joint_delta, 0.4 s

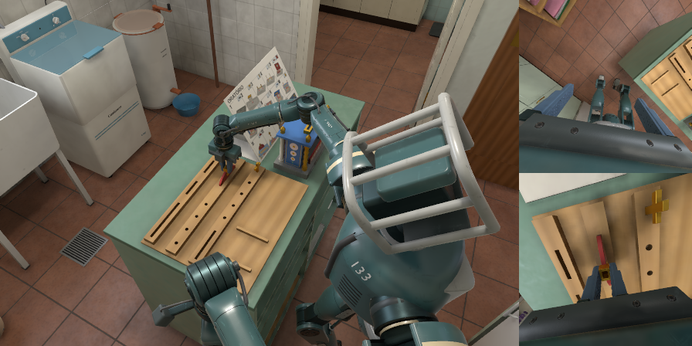R joints 70 79 -86 78 -90 73 -61, 411 -559 73, 0 0 -100, -86 51 0, 16. L joints 132 38 -102 103 -55 97 -116, 391 145 400, 0 0 -100, 0 -100 0, 110. Torso joints 436. Base. Camera 331 391 1108, -3 -66 -75, -100 5 -1

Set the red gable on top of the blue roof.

R524522520525497544503490 L500500500501500500500500 B500500500
